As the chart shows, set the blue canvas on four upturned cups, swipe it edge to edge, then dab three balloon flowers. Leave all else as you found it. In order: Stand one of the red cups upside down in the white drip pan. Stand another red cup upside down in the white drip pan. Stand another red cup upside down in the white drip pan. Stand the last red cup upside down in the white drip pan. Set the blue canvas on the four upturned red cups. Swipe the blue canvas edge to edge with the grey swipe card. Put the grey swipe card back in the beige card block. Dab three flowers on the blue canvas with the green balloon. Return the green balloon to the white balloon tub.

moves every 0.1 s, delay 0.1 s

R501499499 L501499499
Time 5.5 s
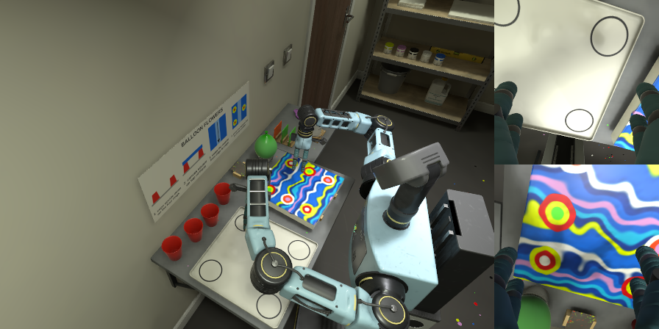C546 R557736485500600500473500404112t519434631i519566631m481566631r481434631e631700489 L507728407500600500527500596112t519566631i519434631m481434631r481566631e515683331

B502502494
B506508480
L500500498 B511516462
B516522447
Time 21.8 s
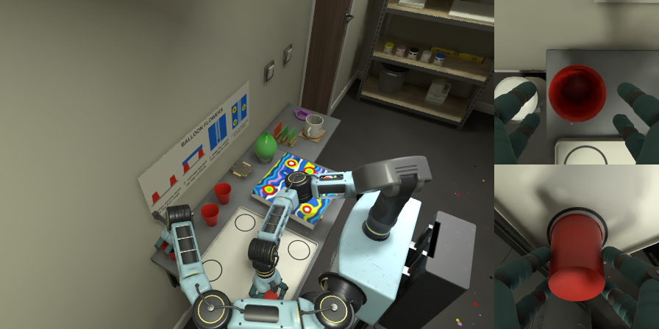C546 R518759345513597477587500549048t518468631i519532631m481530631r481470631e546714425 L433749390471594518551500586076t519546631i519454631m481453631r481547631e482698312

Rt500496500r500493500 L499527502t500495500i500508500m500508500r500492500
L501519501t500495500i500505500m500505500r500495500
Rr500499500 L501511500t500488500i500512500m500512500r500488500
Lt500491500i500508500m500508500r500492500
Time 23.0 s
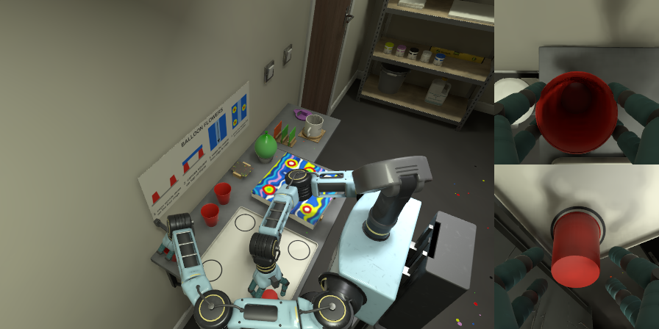C546 R518753347509597475587504549062t518461631i519539631m481539631r481461631e547713428 L431760391471594518551499586055t519536631i519464631m481465631r481536631e482703313

R486474566485500528500 L511468504507500496500
R485477573483500531500 L518464506513501491500
R485479576482500533500 L527465510521501486500
R484480577482500534500 L534470512527501481500e502504468
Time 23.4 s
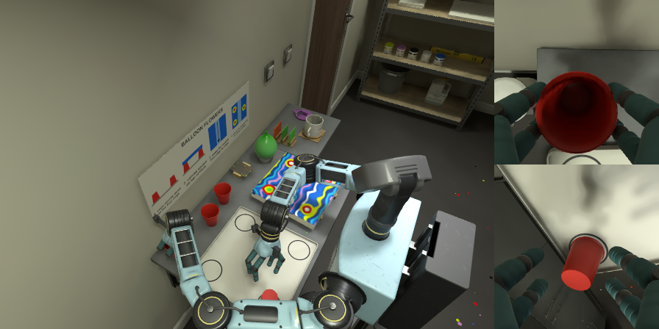C546 R512744365483590461582535546062t518461631i519539631m481539631r481461631e558714450 L434752392474594524551493586055t519536631i519464631m481465631r481536631e482700310

R484481578482500535500 L540474514532502478500
R483481578482501535500 L543476515534502477500
R483482578482501535500 L544477516536502476500
R482482578481501535500 L544477517536502476500
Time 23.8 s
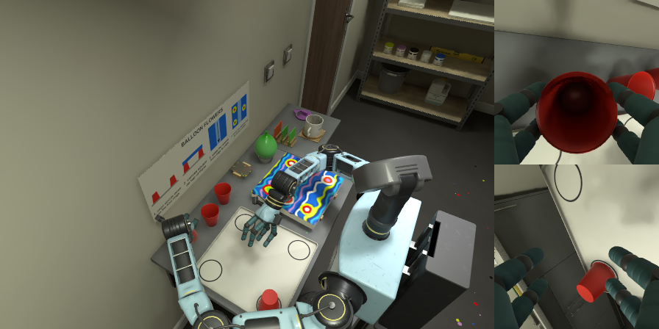C546 R506737388454568443562570535062t518461631i519539631m481539631r481461631e586720469 L445743397494585552547457577055t519536631i519464631m481465631r481536631e483702300

R480482579481501535500 L544478516536502475500
R479483580481502535500 L543478516536502475500
R479484576482502533500 L543479516536502475500
R481486570484503530500 L543479517536502476500
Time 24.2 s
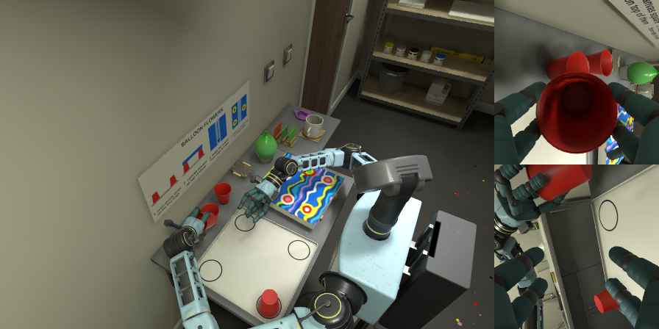C546 R500730412435535432531593518062t518461631i519539631m481539631r481461631e607724473 L460736403514558580533421552055t519536631i519464631m481465631r481536631e486710291

R486489554487502524500 L542480516535501477500
R491492537490502517500 L539482515532501478500
R495495520 L531485512526500482500
R498498509496501505500 L523489508520500486500
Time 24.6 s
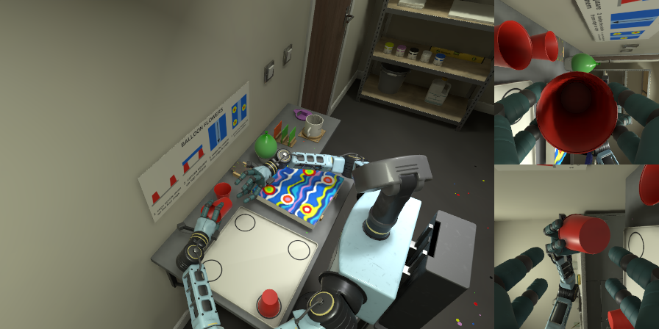C546 R494726431429506430505600503062t518461631i519539631m481539631r481461631e610734467 L473728409526520595512402518055t519536631i519464631m481465631r481536631e491723288

L514494505
L507497502
hold
hold
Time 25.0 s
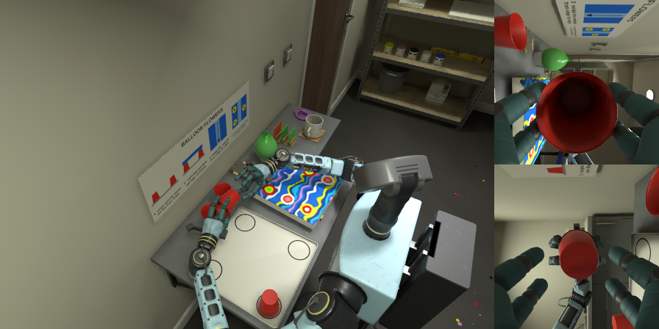C546 R494725433428500430500600500062t518461631i519539631m481539631r481461631e609736466 L479725412527501596500400501055t519536631i519464631m481465631r481536631e495731289

L501499499501500500500
hold
hold
hold
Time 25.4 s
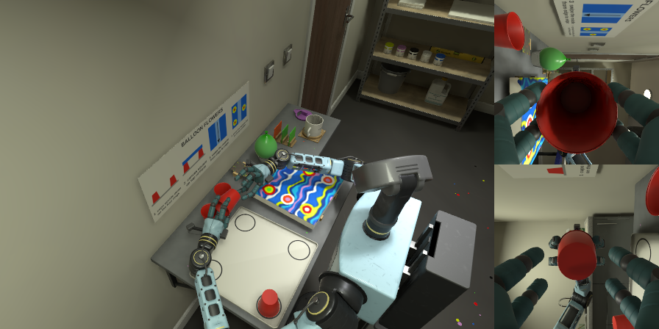C546 R494725433428500431500600500062t518461631i519539631m481539631r481461631e609736466 L479725412527500596500400500055t519536631i519464631m481465631r481536631e495731289

hold
hold
R500499498 L501500499
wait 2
L501500499
hold
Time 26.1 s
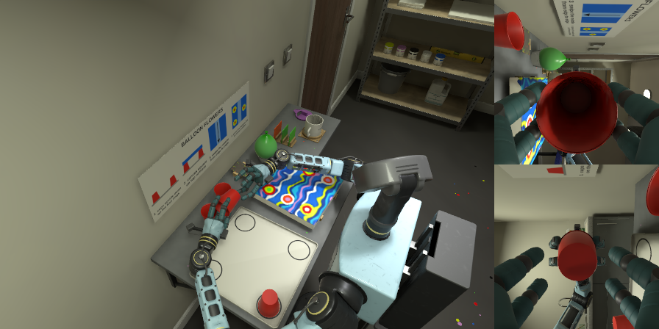C546 R493725433428500431500600500062t518461631i519539631m481539631r481461631e609736466 L479725412527500596500400500055t519536631i519464631m481465631r481536631e496731289

hold
R497500495500498500500
R493500490501497500500t500505500i500495500m500496500r500505500
R486499481501495500500t500504500i500494500m500494500r500506500
R481499474501495500500i500496500m500496500r500504500
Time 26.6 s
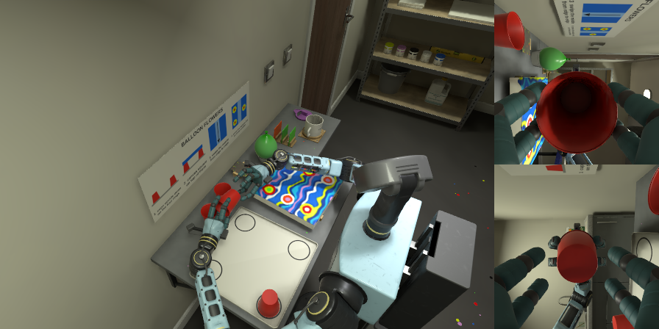C546 R492725431430500429500600500058t518463631i519537631m481537631r481463631e607736465 L479725412527500596500400500055t519536631i519464631m481465631r481536631e496731289

R482499474500496500500t500503500i500495500m500495500r500505500
R486499477t500505500i500496500m500496500r500505500
R492499485t500512500i500488500m500488500r500512500
Rt500501500i500498500m500498500r500502500
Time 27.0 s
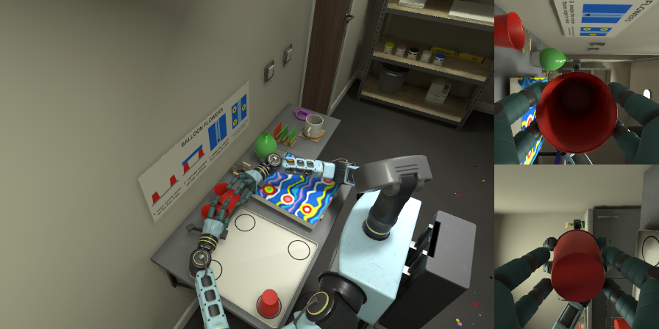C546 R487725423433500426500600500047t518468631i519532631m481532631r481468631e600737464 L479725412527500596500400500055t519536631i519464631m481465631r481536631e496731289

Rt500502500i500494499m500494499r500506499
Rt500502499i500494498m500492498r500507498 Lt500497500i500504500m500505500r500494500
Ri500494499 Lt500499500i500501500m500501500r500498500
Rm500493499 Lt500501500i500499500m500499500r500501500
Lt500503500i500497500m500497500r500503500
Lt500505500i500495500m500495500r500505500
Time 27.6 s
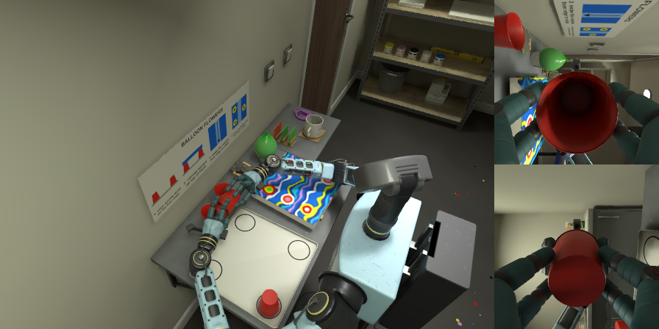C546 R486725422433500426501600500040t518472630i519528630m481530630r481471631e599737463 L479725412527500596500400500057t519537631i519464631m481464631r481537631e496731289

Lt500506500i500494500m500494500r500506500
Lt500504500r500504500
Lt500501500
R502500500 L500499499t500505500i500494500m500494500r500505500
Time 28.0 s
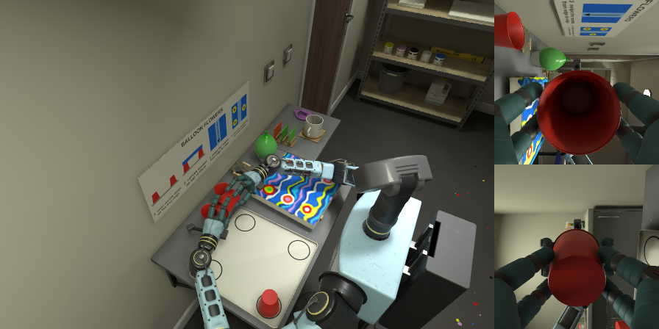C546 R486725422433500426500600500040t518472630i519528631m481530631r481471631e599737463 L479725412527500596500400500069t519543631i519458631m481459631r481542631e496731289

R504500504 L498499495i500494500m500494500r500506500
R507500508501500499500 L494499489t500499500i500501500m500501500r500499500
R511502513505500497500 L489500477t500493500i500509500m500509500r500491500
R514504514510500494500 L485499466t500495500i500505500m500505500r500495500
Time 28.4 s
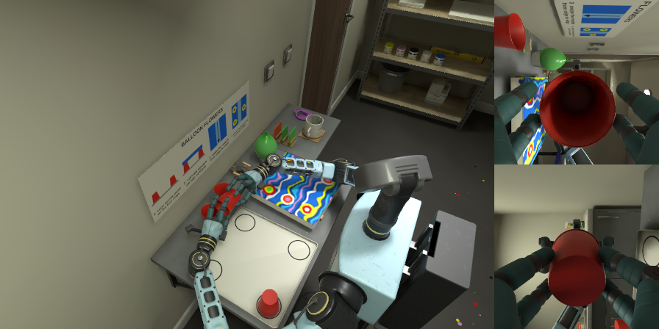C546 R487725424433501426501600501040t518472630i519528631m481530631r481471631e600737463 L478725410527500596500400500074t519545631i519455631m481456631r481545631e496731288

R514507512517499489500 L484499459t500499500r500499500
R512511507524499485500 L485499458t500495500i500507500m500507500r500494500
R510514504530499481500 L489499467t500499500i500501500m500501500r500499500
R508516502534499479500t500502500 L493500478t500496500i500506500m500506500r500494500
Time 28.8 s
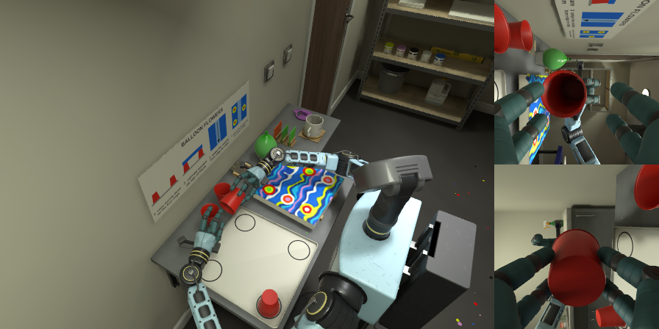C546 R491728427435522428512597519040t518471630i519528631m481530631r481471631e603730469 L473725398526500596500400500061t519539631i519462631m481463631r481538631e498729281

R508517501536500478500 Lt499500500i500498500m500498500r500501500
R507518500536500478500 L500500495
R507518500536500478500 L501499498t500501500
R507518499536500478500
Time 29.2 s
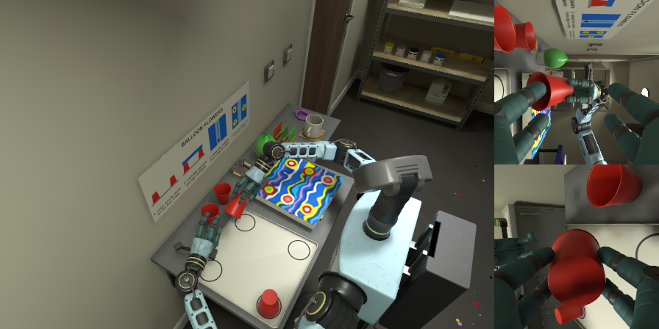C546 R493735428445562443533578553040t518471631i519528631m481529631r481471631e598718474 L471726394527500596500400500060t518538631i519462631m481462631r481538631e499728277

R506517498537500478500
R506518498537500478500
R505518498536500478500
R506520498534499478500
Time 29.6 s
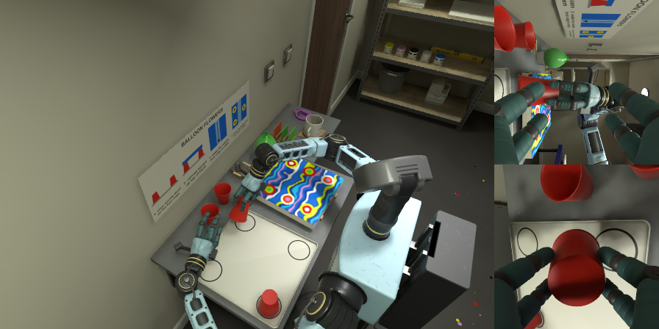C546 R495742428463589474547542578040t518471631i519528631m481529631r481471631e586710473 L471725394527500596500400500062t519539631i519461631m481461631r481538631e500728277

R505524497530499481500
R505529497524499485500
R504532498516500491500
R503531499509500495500
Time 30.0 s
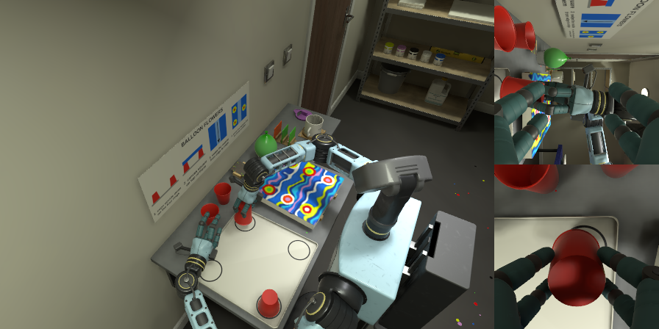C546 R497750428482598504551506586040t518471631i519527631m481529631r481471631e572705467 L471725394527500596500400500062t519539631i519461631m481461631r481538631e500728277

R502525499
R502517500
hold
hold
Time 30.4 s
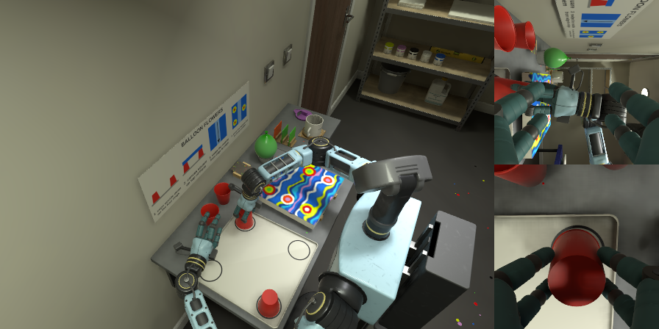C546 R497758428485598509551500586040t518471631i519527631m481529631r481471631e570707464 L471725394527500596500400500062t519539631i519461631m481461631r481538631e500728277

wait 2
Ri500496499m500495499r500505499
Rt500501500i500499500m500498500r500502500
Rt500499500i500501500m500501500r500499500
Rt500497500i500503500m500503500r500497500
Rt500495500i500505500m500505500r500495500
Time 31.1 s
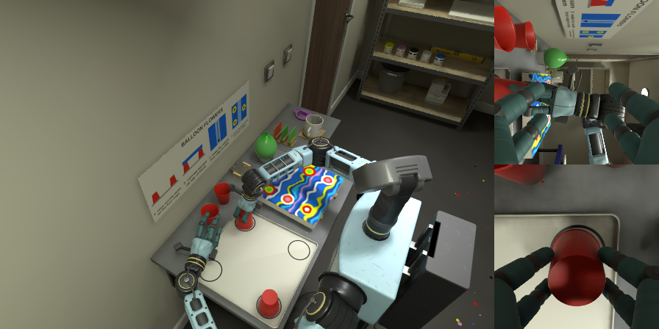C546 R497759428485599509551500586042t518470631i519529631m481531631r481470631e570708464 L471725394527500596500400500062t519539631i519461631m481461631r481538631e500728277

Rt500493500i500509500m500507500r500493500
Ri500507500m500505500r500495500
hold
R501498500t500495500i500506500m500505500r500495500
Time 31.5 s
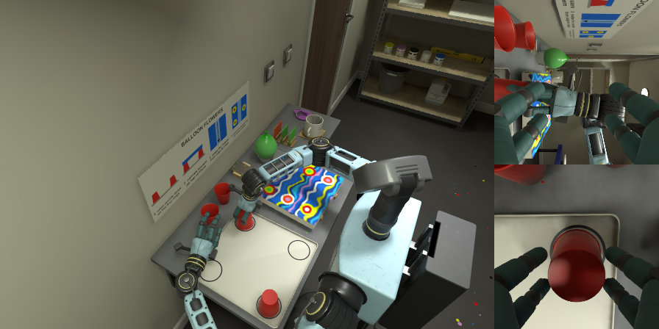C546 R497759428485599509551500586056t518464631i519536631m481536631r481464631e570708464 L471725394527500596500400500062t519539631i519461631m481461631r481538631e500728277

R501493500t500489500i500512500m500511500r500488500
R499485500 L501499499
R492473499501500501500t500493500i500507500
R482465499502500503500r500497500
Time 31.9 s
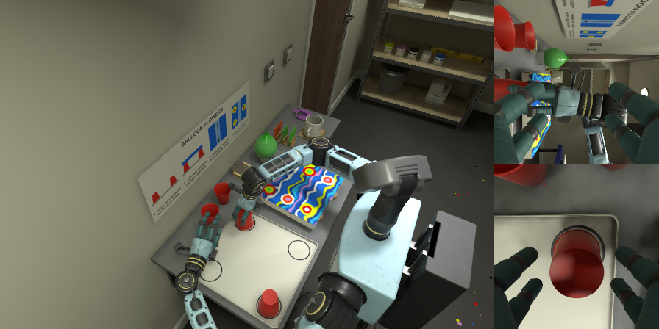C546 R497756428485598509551500586076t518454631i519546631m481546631r481454631e570707464 L471725394527500596500400500062t519539631i519461631m481461631r481538631e500728277

R464465499503500506500m500502500
R448471500504500508500
R436481500505500509500 L500500500
R433487500506500509500
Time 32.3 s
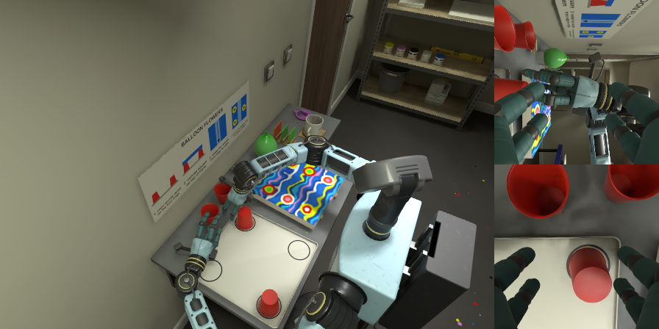C546 R485746428480597512551500586079t518452631i519548631m481548631r481452631e564702460 L471725394527500596500400500062t519539631i519461631m481461631r481538631e500728277

R443493500506500508500
R457494500505500507500
R475497500
hold
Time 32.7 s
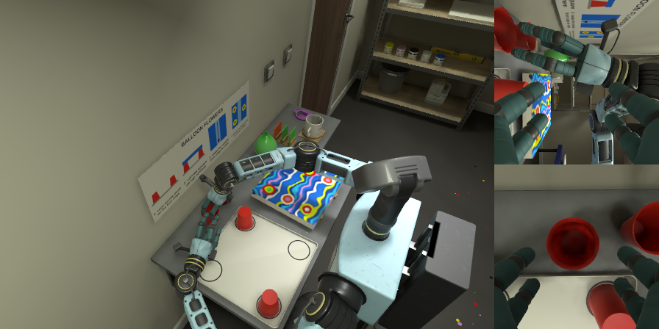C546 R467744427473595517551499586079t518452631i519548631m481548631r481452631e554699448 L471726393527500596500400500062t519539631i519461631m481461631r481538631e500728277

R496499500
R500499501500500502500
hold
L502499500
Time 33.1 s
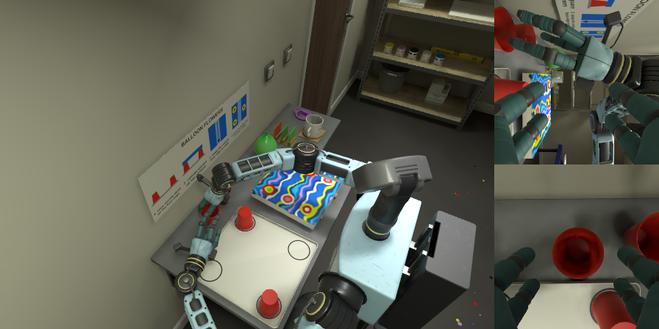C546 R465743427471594518551500586079t518452631i519548631m481548631r481452631e552698446 L471725394527500596500400500062t519539631i519461631m481461631r481538631e500728277

hold
R500503501t500501500i500499500m500499500r500501500
R498508502
R496516503
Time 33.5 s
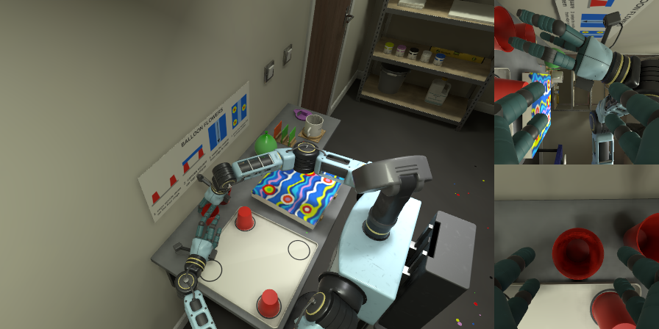C546 R465744428471594518551500586079t518452631i519547631m481548631r481452631e552698446 L471725394527500596500400500062t519539631i519461631m481461631r481538631e500728277

R494525504
R494532504t500506500i500495500m500494500r500505500
R495534503
R497530502t500501500i500498500m500498500r500501500
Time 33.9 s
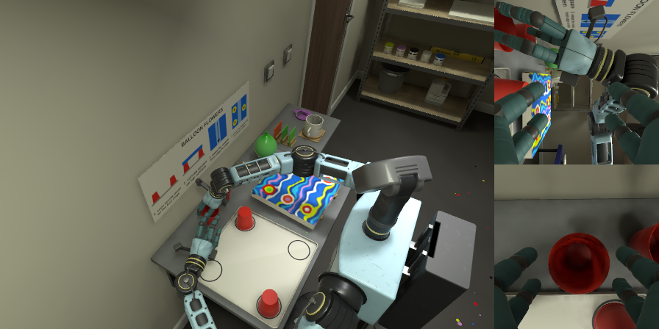C546 R463752429471594518551500586073t518456631i519545631m481545631r481455631e552701445 L471725394527500596500400500062t519539631i519461631m481461631r481538631e500728277

R499524502t500504500i500492500m500493500r500508500
R500515501t500505500i500495500m500495500r500505500
Rt500512500i500488500m500488500r500512500
Rt500512500i500489500m500489500r500512500
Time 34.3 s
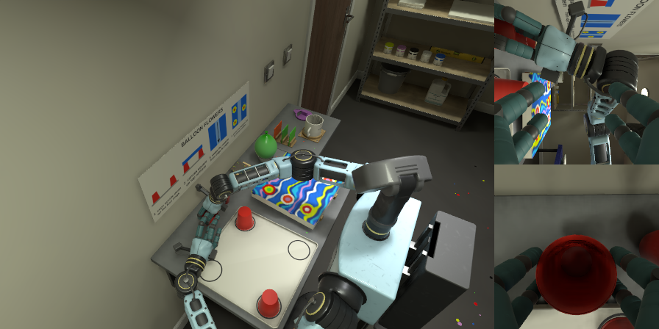C546 R462759429471594518551500586062t518461631i519539631m481539631r481461631e551705443 L471725394527500596500400500062t519539631i519461631m481461631r481538631e500728277

Rt500502500i500495500m500495500r500504500
Rt500503499i500491499m500492499r500506499
Rm500491499
R502496500i500492499m500492499
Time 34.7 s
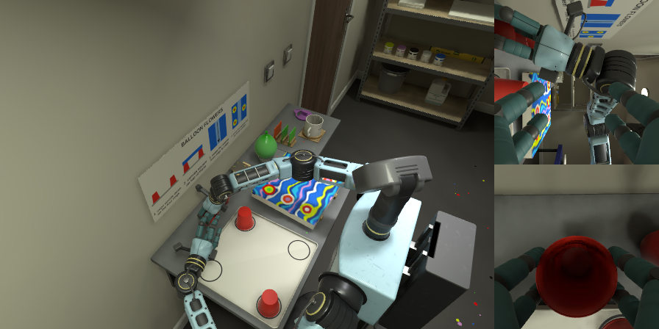C546 R462759429471594518551500586057t519464631i519536631m481536631r481464631e551705443 L471725394527500596500400500062t519539631i519461631m481461631r481538631e500728277

R502489500
R503479500497500502500
R506469500493500504500
R511465499486499508500
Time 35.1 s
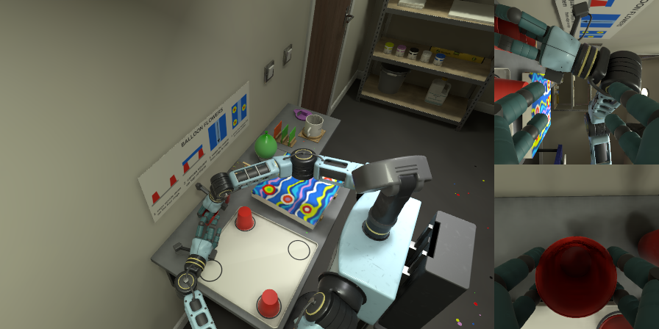C546 R462756429470594516551501586056t519464631i519536631m481536631r481464631e551704444 L471725393527500596500400500062t519539631i519461631m481461631r481538631e500728277

R516466499478499512500
R520470499470498516500
R524473499465498519500e550528545
R526475498462498520500
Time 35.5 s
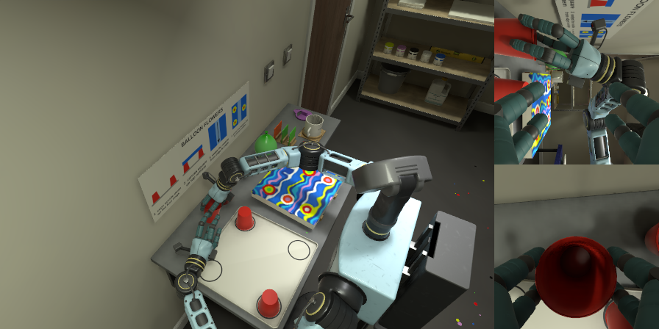C546 R466746428458591494548528583056t519464631i519536631m481536631r481464631e559704455 L471725394527500596500400500062t519539631i519461631m481461631r481538631e500728277

R526476498461498521500
R526476498461498521500
R526477497461498522500
R526478497461499522500 L502499502
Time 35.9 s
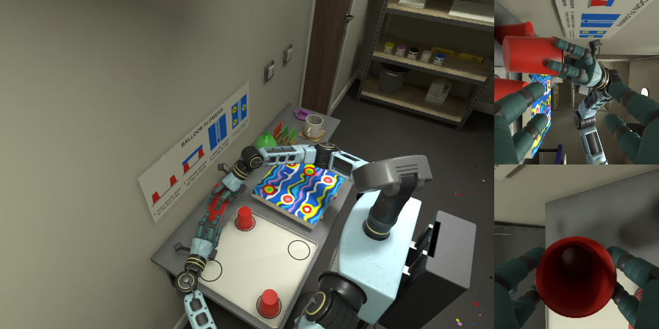C546 R473738426441569459536568564056t519464631i519536631m481536631r481464631e576715466 L471725394527500596500400500062t519539631i519461631m481461631r481538631e500728277

R525478497460499522500 L504499507
R524479497461499521500 L507499512
R523480497462499520500 L510500518
R520483499467499518500 L510500518
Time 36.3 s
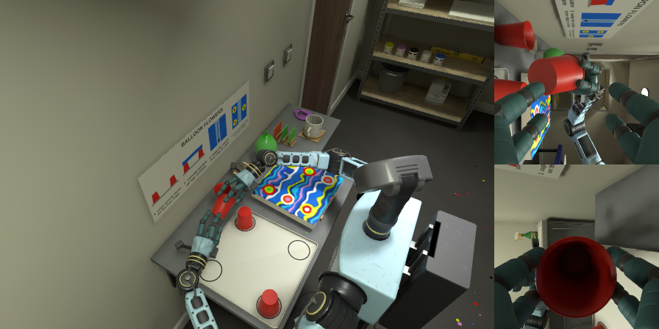C546 R481730424430532436516594529056t519464631i519536631m481536631r481464631e592727468 L472725396527500596500400500062t519539631i519461631m481461631r481538631e499729278

R515487499474500514500 L508500513e495500509
R510491500482500510500 L505499507
hold
hold
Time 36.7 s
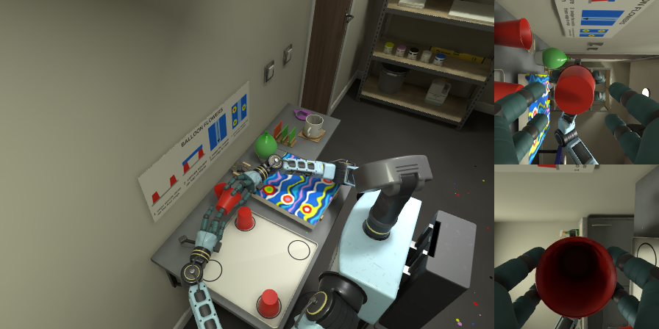C546 R485725423428503431502600502056t519464631i519536631m481536631r481464631e600738463 L474725400527500596500400500062t519539631i519461631m481461631r481538631e498729281

hold
hold
hold
L503499504
L506499509t500496500i500504500m500504500r500496500
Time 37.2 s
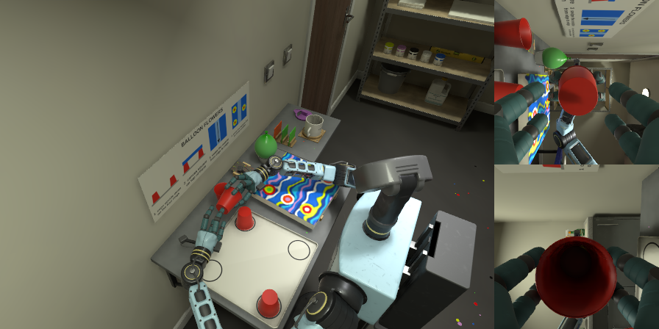C546 R485725423428500431501600500056t519464631i519536631m481536631r481464631e601739462 L474725400527500596500400500062t519539631i519461631m481461631r481538631e498729281

L511498518i500506500m500506500r500495500
L514498523i500504500m500504500r500497500
L514499523t500497500i500505500m500505500r500495500
L511499519t500495500i500504500m500505500r500495500
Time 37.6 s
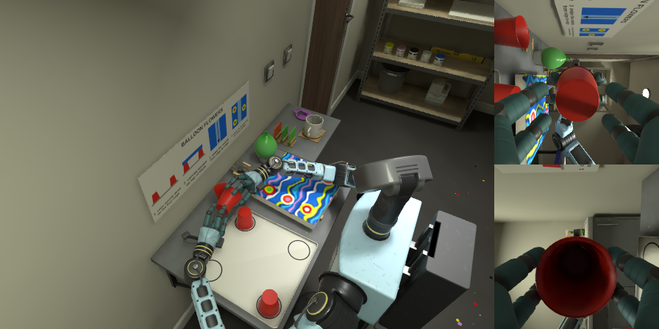C546 R485725423428501431501600500056t519464631i519536631m481536631r481464631e601739462 L477725405527500596500400500054t519535631i519465631m481466631r481535631e497730284

L508499512t500488500i500512500m500512500r500488500
Lt500499500i500502500m500502500r500498500
Lt500496499i500508498m500508498r500492498
Rt500502501i500495500m500495500r500505500 Lt500496499i500509498m500508498r500491498
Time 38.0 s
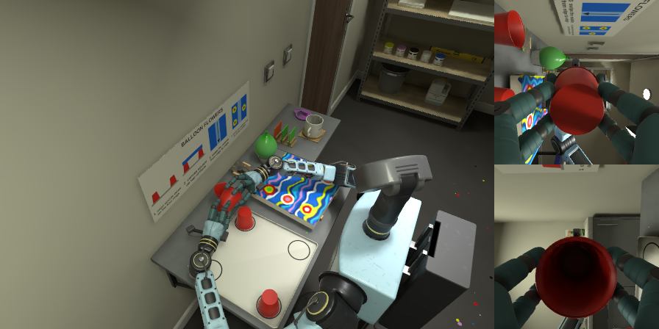C546 R485725424428501431501600500056t519464630i519536631m481536631r481464631e601739462 L479725410527500596500400500041t519528631i519471631m481472631r481529631e496731287

Rt500501500i500498500m500498500r500502500 Lt500494499m500509498
Rt500499500i500501500m500501500r500499500
Rt500497500i500503500m500503500r500497500
Rt500495500i500505500m500505500r500495500
Rt500495500i500506500m500506500r500494500
Ri500504500m500504500r500496500
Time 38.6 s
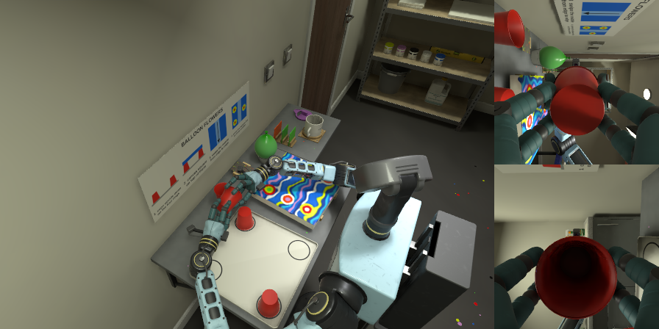C546 R485725423428500431501600500062t519460631i519539631m481539631r481461631e601739462 L479725410527500596500400500039t519528631i519473631m481473631r481528631e496731287

hold
R502500501t500495500i500506500m500506500r500495500 L500500499
R504500504t500495500i500506500m500506500r500494500 L498500495499500500500
R506500509501500500500 L496500490
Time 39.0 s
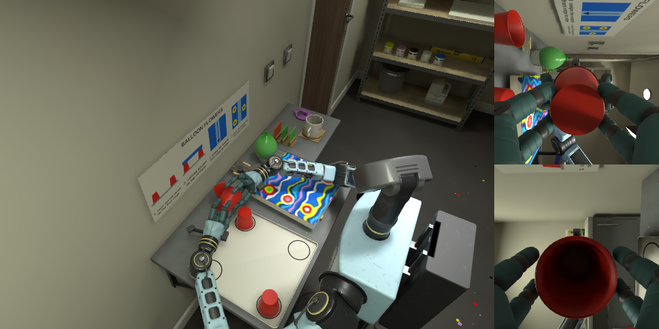C546 R486725424428500431501600500073t519455631i519544631m481544631r481455631e601739462 L479725410527500596500400500039t519528631i519473631m481473631r481528631e496731287

R507501516505500498500t500498500 L493501482495501503500
R506502522510500494500r500499500 L490504476490501506500
R502505525517499489500 L489508472482502510500
R497508526524499485500 L490512472475502514500
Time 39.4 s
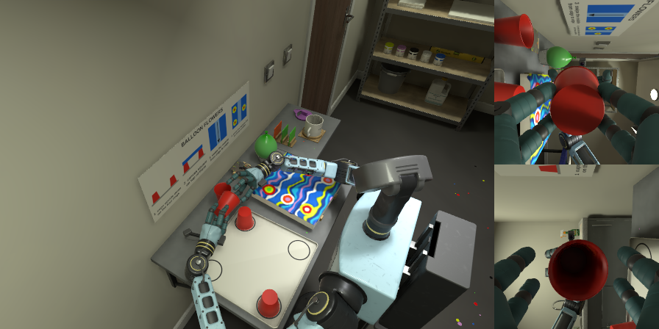C546 R487726429428507431504600506079t519452631i519548631m481548631r481452631e602737464 L477726405527507596503400506039t519528631i519473631m481473631r481528631e496728284

R493510526530500482500 L490514472469502517500
R491512526534500480500 L490516473465502519500
R490513525536501478500 L491517473464502520500
R489513524537501478500 L491518474463501521500
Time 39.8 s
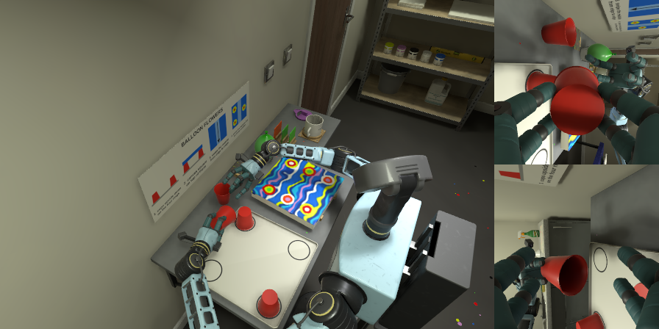C546 R485730437433541438522591537079t519452631i519548631m481548631r481452631e598726470 L474732396525542587521410538039t519528631i519473631m481473631r481528631e492716279

R488513524537501478500 L491518474463501521500
R488513524537500478500 L491518475463501521500
R488513523537500478500 L491518476462502521500
R488513522537500478500 L492519476462502521500
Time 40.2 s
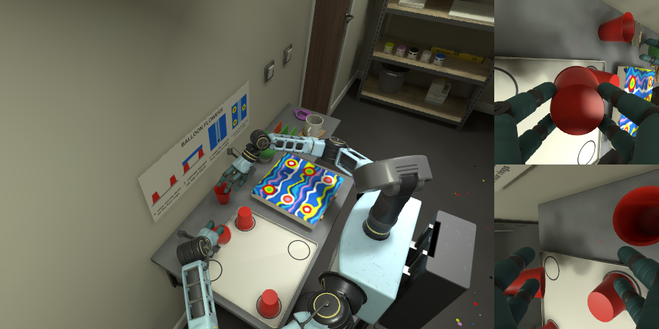C546 R481736445448576461540562567079t519452631i519548631m481548631r481452631e586714472 L471739387513577563538438568039t519528631i519473631m481473631r481528631e489707280

R488513521536501478500 L492519477463502521500
R489513520535500479500 L493521478465502520500
R491511517531500482500 L495525481469502517500
R493509513525500486500 L497530485475502514500
